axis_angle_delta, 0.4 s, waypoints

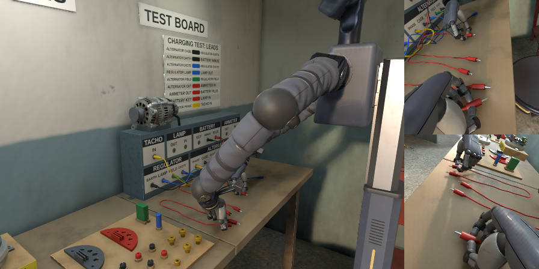R 371 171 4, -31 7 -95, 21 98 0, 0, tips 18 36 106, 19 58 108, 7 44 64, -10 41 57, -22 41 51. L 292 425 3, -23 -14 -96, -53 85 1, 0, tips 18 -35 106, 19 -57 108, 7 -43 64, -10 -41 57, -22 -40 52. Base. Camera -129 1115 496, 59 -78 -21, -80 -60 0

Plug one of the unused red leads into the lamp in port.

right position: 0.0 -0.1 2.1; gripper: 0.0; thumb: 0.1 1.1 -0.6; index: 0.2 -1.2 -0.7; middle: 0.0 0.0 -0.1; ring: -0.1 0.1 -0.1; little: 0.0 0.0 0.0
left position: 0.0 -0.1 2.2; rotation: -0.96 0.26 0.09 0.1; thumb: 0.1 -1.1 -0.6; index: 0.2 1.2 -0.6; middle: 0.0 -0.2 -0.1; ring: 0.0 -0.2 -0.1; little: 0.0 -0.1 0.0
base: 0.0 0.0 0.0
